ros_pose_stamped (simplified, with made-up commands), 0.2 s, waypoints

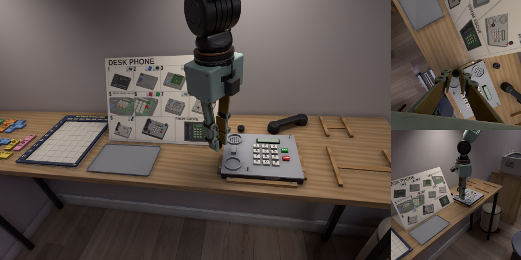R 551 -577 95, 1 -1 -100, -56 -83 0, 24. Camera 480 -83 520, 21 -77 -61, -98 -18 -11
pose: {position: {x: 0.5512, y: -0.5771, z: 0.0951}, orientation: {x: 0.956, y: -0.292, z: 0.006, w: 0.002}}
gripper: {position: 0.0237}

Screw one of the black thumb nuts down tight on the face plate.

pose: {position: {x: 0.5308, y: -0.5657, z: 0.0951}, orientation: {x: 0.976, y: -0.216, z: 0.001, w: 0.003}}
gripper: {position: 0.0134}
